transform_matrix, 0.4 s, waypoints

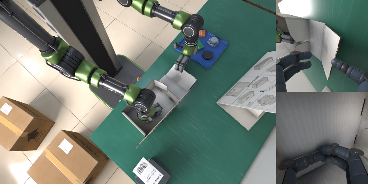R 526 -95 0, 21 40 -89, 7 90 42, 0, tips 0 -2 125, 12 3 126, -12 2 129. L 492 158 61, 20 -69 -70, 6 72 -69, 41, tips 0 28 129, 12 -29 131, -12 -29 131. Base. Camera 627 -228 846, -29 18 -94, 76 64 -11
right matrix: -0.975 0.074 0.207 0.526 0.153 0.905 0.397 -0.095 -0.158 0.419 -0.894 0.000; gripper: 0.000; thumb: 0.000 -0.002 0.125; index: 0.012 0.003 0.126; middle: -0.012 0.002 0.129
left matrix: -0.977 0.059 0.203 0.492 -0.099 0.721 -0.686 0.158 -0.187 -0.690 -0.699 0.061; gripper: 0.041; thumb: 0.000 0.028 0.129; index: 0.012 -0.029 0.131; middle: -0.012 -0.029 0.131
base: 0.000 0.000 0.000

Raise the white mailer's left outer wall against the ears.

right matrix: -0.975 0.075 0.207 0.524 0.154 0.905 0.397 -0.094 -0.157 0.419 -0.894 -0.007; thumb: 0.000 0.011 0.114; index: 0.012 -0.009 0.121; middle: -0.012 -0.010 0.121
left matrix: -0.976 0.060 0.209 0.489 -0.091 0.760 -0.644 0.121 -0.197 -0.647 -0.736 0.087; thumb: 0.000 0.029 0.130; index: 0.012 -0.030 0.131; middle: -0.012 -0.029 0.130
